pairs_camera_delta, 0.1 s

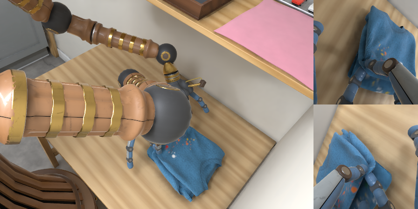R 2 167 960, 32 87 36, -43 -20 88, 1, tips 0 -8 179, 116 0 177, -2 13 179, -115 0 177. L 114 68 1049, 28 91 31, 46 16 -87, 2, tips 0 11 179, 116 0 177, 0 -11 178, -116 0 177. Base. Camera 1756, 8 -62 -78

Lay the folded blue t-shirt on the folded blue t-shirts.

R: position x=-6 y=+0 z=+7 rotation rx=+0.4 ry=-0.4 rz=+0.4 grip=-1 thumb thumb_x=+0 thumb_y=+11 thumb_z=-7 index index_x=+0 index_y=+0 index_z=+0 middle middle_x=+2 middle_y=-15 middle_z=-9 ring ring_x=+0 ring_y=+0 ring_z=+0 | L: position x=-6 y=-1 z=+8 rotation rx=+0.4 ry=-0.4 rz=+0.4 grip=-2 thumb thumb_x=+0 thumb_y=-10 thumb_z=-6 index index_x=+0 index_y=+0 index_z=+0 middle middle_x=+0 middle_y=+13 middle_z=-8 ring ring_x=+0 ring_y=+0 ring_z=+0 | base forward=+0 left=+0 turn_left=+0.0
